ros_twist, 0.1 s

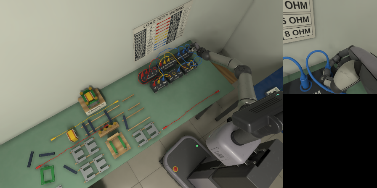R 651 -461 77, 65 32 -69, 47 -88 4, 1, tips 16 29 90, 15 49 93, 6 37 53, -8 35 47. Base. Camera 224 442 1329, 28 -28 -92, -68 -73 1

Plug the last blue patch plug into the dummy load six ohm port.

twist: {linear: {x: 0.004, y: -0.002, z: 0.031}, angular: {x: 0.00, y: 0.00, z: 0.00}}
gripper: {position: 0.000}
thumb: {thumb_x: -0.010, thumb_y: -0.075, thumb_z: 0.042}
index: {index_x: -0.015, index_y: 0.075, index_z: 0.045}
middle: {middle_x: 0.000, middle_y: -0.009, middle_z: 0.030}
ring: {ring_x: 0.004, ring_y: -0.009, ring_z: 0.025}
cmd_vel: {linear: {x: 0.000, y: 0.000}, angular: {z: 0.00}}
